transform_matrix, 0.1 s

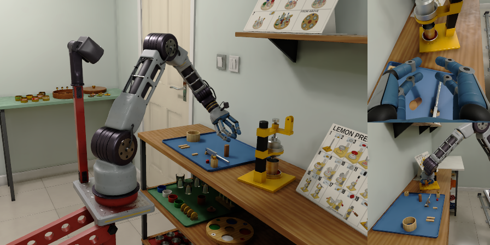R 887 57 963, 26 -67 -70, -96 -24 -13, 26, tips 18 -21 147, 18 21 146, -18 21 146, -18 -21 147. Base. Camera -102 -1180 1449, 49 83 -26, 86 -50 1
matrix: 0.081 -0.962 0.259 0.887 -0.705 -0.239 -0.667 0.057 0.704 -0.129 -0.698 0.963; gripper: 0.026; thumb: 0.018 -0.021 0.147; index: 0.018 0.021 0.146; middle: -0.018 0.021 0.146; ring: -0.018 -0.021 0.147
base: 0.000 0.000 0.000

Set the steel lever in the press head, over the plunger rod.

matrix: 0.052 -0.990 0.133 0.873 -0.817 -0.119 -0.564 0.112 0.574 -0.079 -0.815 0.925; gripper: 0.028; thumb: 0.018 -0.022 0.147; index: 0.018 0.022 0.147; middle: -0.018 0.022 0.147; ring: -0.018 -0.022 0.147
